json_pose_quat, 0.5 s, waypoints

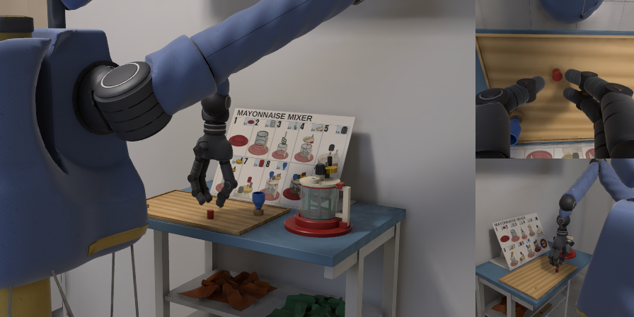R 467 -83 68, 0 5 -100, -9 99 5, 28, tips 0 -26 177, 15 24 178, -15 25 178. Camera -805 -1283 514, 74 65 -19, 66 -75 0
{"arm": {"position": [0.467, -0.083, 0.068], "rotation": [0.001, 0.044, -0.999, -0.025], "gripper": 0.028, "thumb": [0.000, -0.026, 0.177], "index": [0.015, 0.024, 0.178], "middle": [-0.015, 0.025, 0.178]}}

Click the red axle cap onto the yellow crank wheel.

{"arm": {"position": [0.465, -0.082, 0.064], "rotation": [0.001, 0.046, -0.999, -0.027], "index": [0.015, 0.025, 0.178], "middle": [-0.015, 0.024, 0.178]}}
